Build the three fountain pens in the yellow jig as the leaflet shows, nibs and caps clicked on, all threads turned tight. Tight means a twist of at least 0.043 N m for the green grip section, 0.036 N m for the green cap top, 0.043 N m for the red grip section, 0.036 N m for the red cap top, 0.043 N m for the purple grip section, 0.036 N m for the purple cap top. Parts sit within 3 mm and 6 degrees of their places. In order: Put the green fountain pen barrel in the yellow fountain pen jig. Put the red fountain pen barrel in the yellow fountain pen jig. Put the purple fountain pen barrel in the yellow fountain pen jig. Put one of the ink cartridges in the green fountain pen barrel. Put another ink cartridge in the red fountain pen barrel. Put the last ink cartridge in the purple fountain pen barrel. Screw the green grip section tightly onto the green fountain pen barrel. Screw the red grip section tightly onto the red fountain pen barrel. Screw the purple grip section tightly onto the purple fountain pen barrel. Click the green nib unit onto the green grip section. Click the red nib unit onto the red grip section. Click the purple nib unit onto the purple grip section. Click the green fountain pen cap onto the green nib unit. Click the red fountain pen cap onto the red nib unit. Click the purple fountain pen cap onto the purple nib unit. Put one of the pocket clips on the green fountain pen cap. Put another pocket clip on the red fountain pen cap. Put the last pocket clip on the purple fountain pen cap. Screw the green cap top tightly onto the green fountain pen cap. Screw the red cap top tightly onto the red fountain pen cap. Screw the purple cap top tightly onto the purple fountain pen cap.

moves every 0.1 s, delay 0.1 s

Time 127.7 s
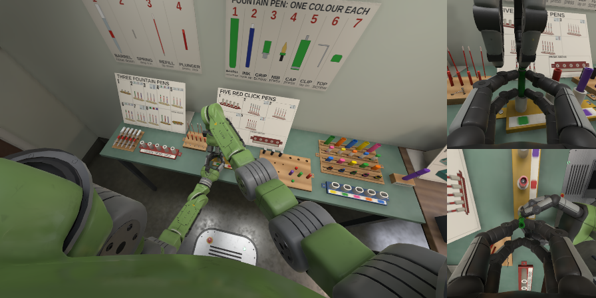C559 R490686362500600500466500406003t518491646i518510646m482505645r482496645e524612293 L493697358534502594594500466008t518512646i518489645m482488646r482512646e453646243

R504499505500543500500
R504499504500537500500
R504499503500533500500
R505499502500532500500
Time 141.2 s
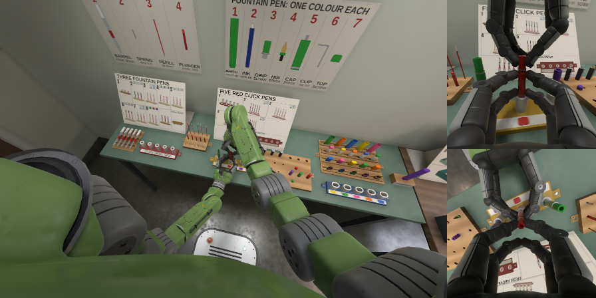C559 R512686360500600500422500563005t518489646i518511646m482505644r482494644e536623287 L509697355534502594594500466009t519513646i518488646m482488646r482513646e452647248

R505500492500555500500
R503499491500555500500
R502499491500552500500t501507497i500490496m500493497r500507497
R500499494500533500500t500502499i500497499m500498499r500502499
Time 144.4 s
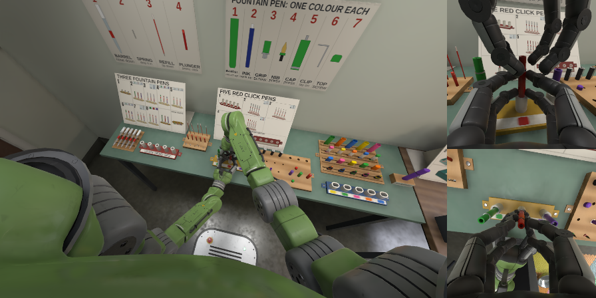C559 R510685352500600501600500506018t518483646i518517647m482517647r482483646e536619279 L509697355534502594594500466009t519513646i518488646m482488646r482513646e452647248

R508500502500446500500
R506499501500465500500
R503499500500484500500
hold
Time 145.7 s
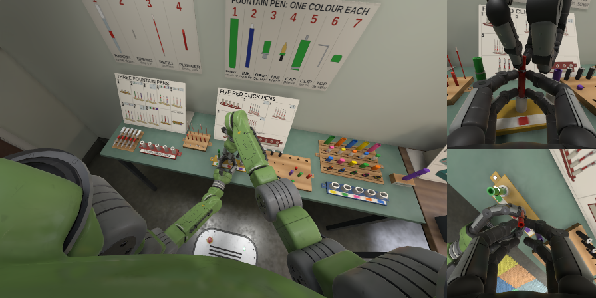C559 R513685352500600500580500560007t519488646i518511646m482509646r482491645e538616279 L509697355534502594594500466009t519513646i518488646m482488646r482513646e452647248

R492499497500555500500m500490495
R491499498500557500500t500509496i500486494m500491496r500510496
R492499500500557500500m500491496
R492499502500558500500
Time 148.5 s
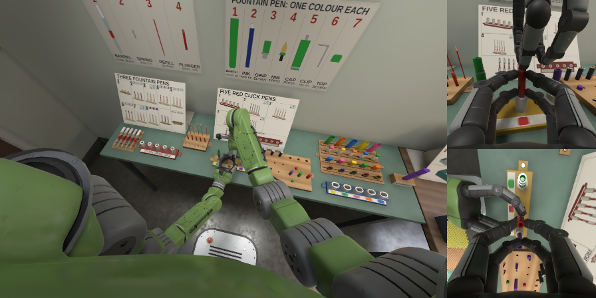C559 R514685356500600500513500599008t519487646i518512646m482507645r482493644e538628282 L509697355534502594594500466009t519513646i518488646m482488646r482513646e452647248

R500500503500476500500t500498500i500502500m500502500r500498500
R500500506500455500500t500496500i500503500m500503500r500497500
R498499508500445500500t500497500i500503500m500506501r500495501
R497499507500443500500i500503500m500507501r500494501
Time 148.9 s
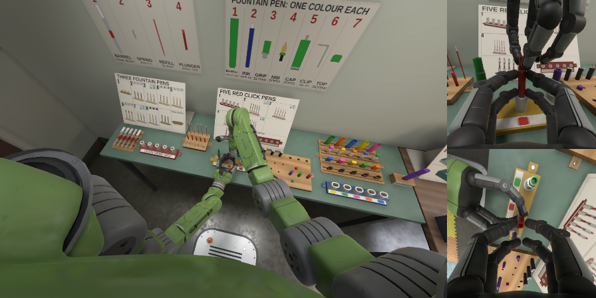C559 R514686358500600500469500595014t519484646i518514646m482510645r482490644e537625285 L509697355534502594594500466009t519513646i518488646m482488646r482513646e452647248

R495499506500443500500m500506501r500494501
R493499505500443500500i500502500m500504501r500496501
R492499503500442501500
R492499501500442501500r500498501
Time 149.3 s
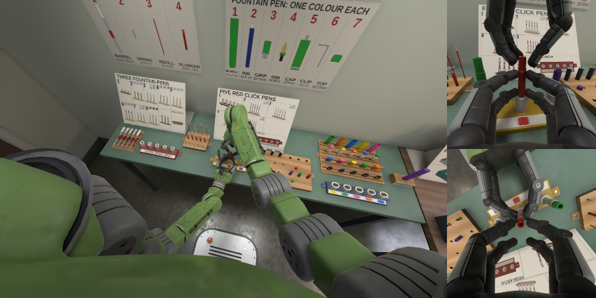C559 R511686360500600500408500540018t519483646i518517646m482516646r482484646e536622288 L509697355534502594594500466009t519513646i518488646m482488646r482513646e452647248

R492499499500443500500
R491499498501443500500t500499500
R492499496500443500500m500501500
R493499494500443500500e497494498 Le500500500
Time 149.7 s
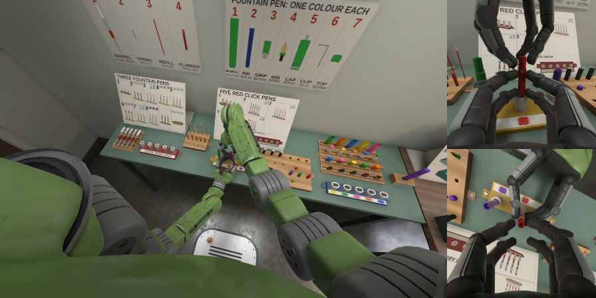C559 R508686360500600500406500467018t519483646i518517646m482517646r482483646e534621288 L509697355534502594594500466009t519513646i518488646m482488646r482513646e452647248

R495500492500443500500
R496500491500443500500
R497499491500442500500
R499499491500442500500
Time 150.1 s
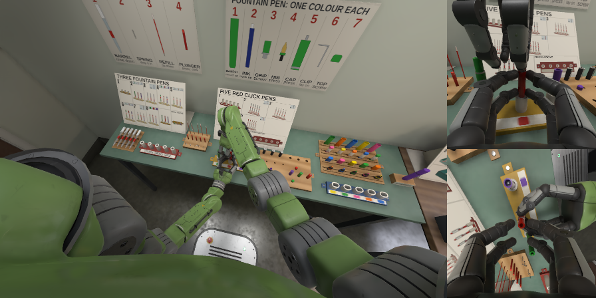C559 R506686358500600500462500408019t519482646i518517646m482518646r482483646e533619286 L509697355534502594594500466009t519513646i518488646m482488646r482513646e452647248

R501500490500443500500
R503500490500443500500
R505499491500443500500
R507499492500443500500
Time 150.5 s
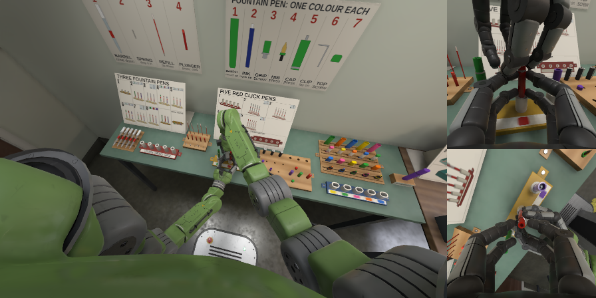C559 R506685354500600500545500411019t519482646i518517646m482518646r482483647e534620283 L509697355534502594594500466009t519513646i518488646m482488646r482513646e452647248

R508499494500443500500
R508500495500442500500
R508500497500443500500
R509499499500443500500
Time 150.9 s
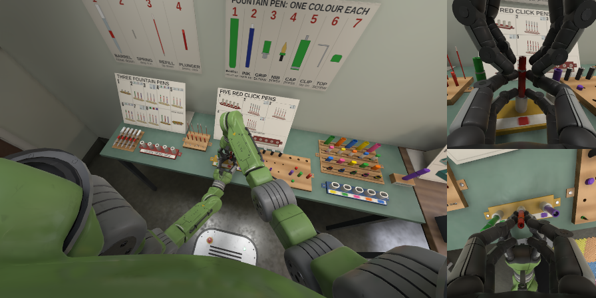C559 R509685352500600500597500475019t519482646i518517646m482518646r482483647e536619280 L509697355534502594594500466009t519513646i518488646m482488646r482513646e452647248

R509499501500442500500
R508500502500446500500
R505499502500465500500
R502499501500485500500
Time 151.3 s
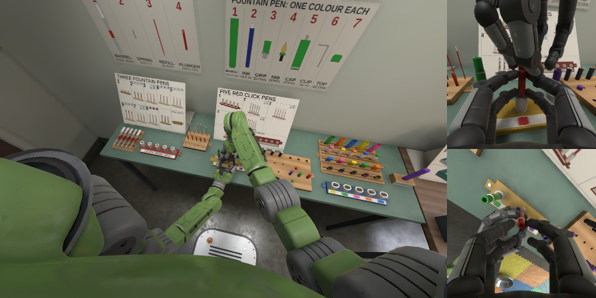C559 R512686352500600500584500554019t519482646i518517646m482518646r482483647e538617280 L509697355534502594594500466009t519513646i518488646m482488646r482513646e452647248

R501499499
hold
hold
R500499499500500500500 Li500508497
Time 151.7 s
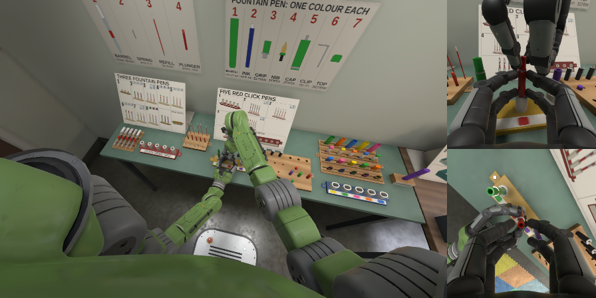C559 R513685353500600500576500565019t519482646i518517646m482518646r482483647e538617280 L509697355534502594594500466009t519513646i518488646m482488646r482513646e452647248

Rt500502500i500498500m500498500r500503500
R500500499t500504500i500495500m500496500r500505500
Rm500496500
Rt500504500i500495500m500495500r500505500
Rt500504500i500496500m500495500
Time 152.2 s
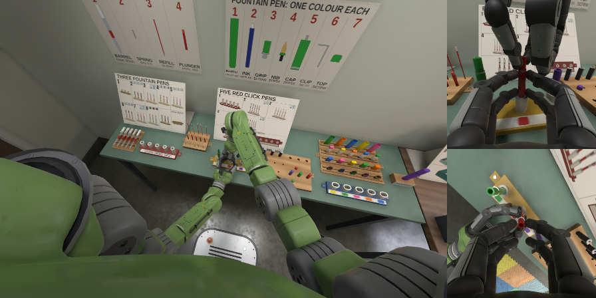C559 R513685353500600500576500565010t519487646i518513647m482513646r482487647e538617280 L509697355534502594594500466009t519513646i518488646m482488646r482513646e452647248

Rt500501500i500498499m500498499r500502499
R500499498500504500500t500504498i500492497m500494497r500507497
R497499497500524500500t500508496i500487494m500489495r500512494
R494500496500545500500t500509496i500486494m500489495r500512495
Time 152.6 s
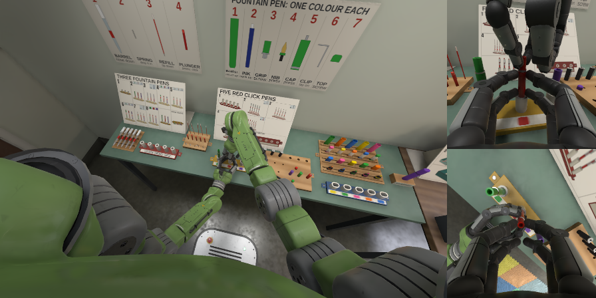C559 R513685352500600500580500560007t519488646i518511646m482508645r482493645e538617280 L509697355534502594594500466009t519513646i518488646m482488646r482513646e452647248

R492499497500555500500t500509496i500486494m500491496r500509496
R491499498500557500500
R491499500500557500500
R492499502500558500500e496500504
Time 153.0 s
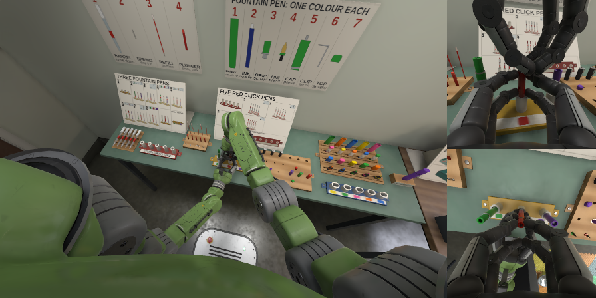C559 R509685352500600500597500474006t519489646i518510646m482507644r482495644e536619280 L509697355534502594594500466009t519513646i518488646m482488646r482513646e452647248

R493499504500557500500e496498506
R494499505501558500500
R495499506501558500500
R497499507500557500500
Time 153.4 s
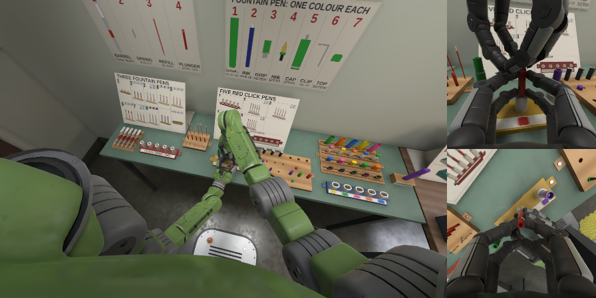C559 R506685354500600500544500410006t519489646i518510646m482507644r482495644e534619282 L509697355534502594594500466009t519513646i518488646m482488646r482513646e452647248

R499499508500558500500
R501499509500558500500
R503499508501557500500
R504499507501557500500
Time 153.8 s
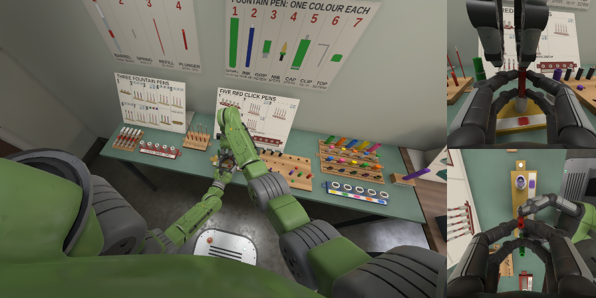C559 R506685358500600500462500408006t519489646i518510646m482507644r482495644e533619286 L509697355534502594594500466009t519513646i518488646m482488646r482513646e452647247

R506499506500558500500
R508499505500558500500
R509500503500557500500
R509499501500557500500
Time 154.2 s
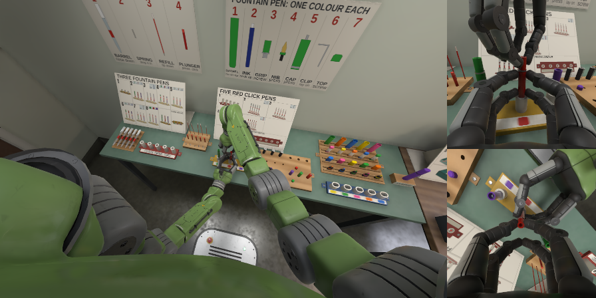C559 R508685360500600500409500458006t519489646i518510646m482507644r482495644e534620288 L509697355534502594594500466009t519513646i518488646m482488646r482513646e452647248

R509499499500558500500
R509499498500558500500
R509500496500557500500
R508499494500557500500
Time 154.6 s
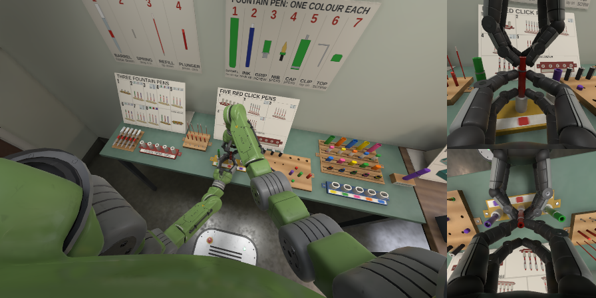C559 R512685360500600500414500550006t519489646i518510646m482507644r482495644e536622287 L509697355534502594594500466009t519513646i518488646m482488646r482513646e452647247

R507499492500558500500
R505500491500558500500
R503500491500557500500
R502499491500554500500t500507497i500490496m500493497r500507497
